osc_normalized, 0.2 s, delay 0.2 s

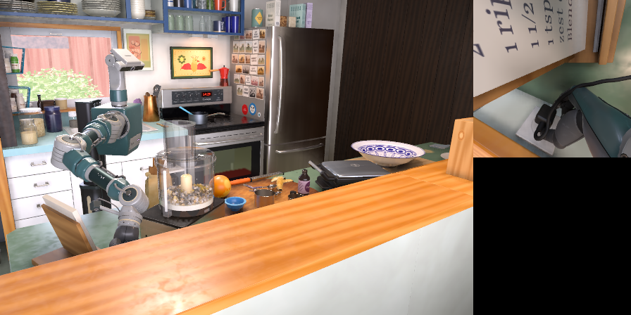R 360 -840 75, 18 -98 -11, -18 8 -98, 21, tips 17 22 124, 14 71 125, 6 45 63, -10 43 56, -22 42 50. Base. Camera 752 -1623 612, -10 96 -27, 99 10 1

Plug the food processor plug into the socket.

[0.000, 0.000, 0.000, 0.000, 0.000, 0.000, 0.87, 0.000, 0.000, 0.000, 0.000, 0.000, 0.000, 0.000, 0.000, 0.000, 0.000, 0.000, 0.000, 0.000, 0.000, 0.000, 0.000, 0.000, 0.000]
